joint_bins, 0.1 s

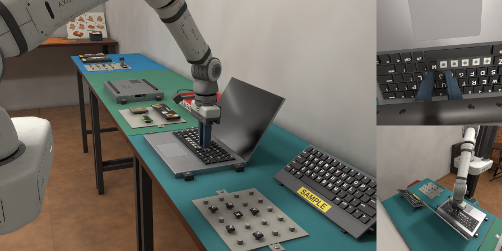R joints -35 60 80 0 40 27, 580 359 835, 0 -1 -100, -14 99 -1, 21. Torso joints 583. Base. Camera 275 -680 1256, 22 92 -32, 97 -23 1

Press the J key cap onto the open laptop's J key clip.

128 128 128 128 128 128 70 128 128 128 128
